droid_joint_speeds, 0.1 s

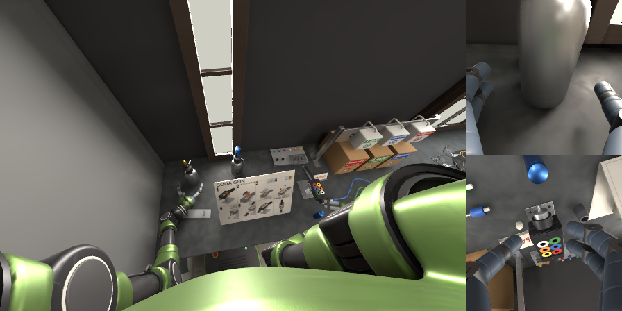R joints 76 -14 117 9 -65 -149, 244 -548 178, 46 9 -88, 11 98 16, 50, tips 0 -34 145, 12 33 147, -12 33 146. L joints 16 -7 60 96 -65 -28, 520 185 59, 96 -16 -23, -16 -99 0, 120, tips 0 69 145, 12 -68 147, -12 -68 147. Torso joints 841. Base. Camera 101 -13 974, 54 -9 -83, -17 -99 0

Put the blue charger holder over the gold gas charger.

[-0.20, -0.09, -0.11, -0.35, 0.32, -0.35, 0.60, 0.000, 0.000, 0.000, 0.000, 0.000, 0.000, 0.000, 0.000, 0.000, 0.00, 0.00, 0.00, 0.00, 0.00, 0.00, 0.05, 0.000, 0.000, 0.000, 0.000, 0.000, 0.000, 0.000, 0.000, 0.000, 0.000, 0.000, 0.000, 0.00]
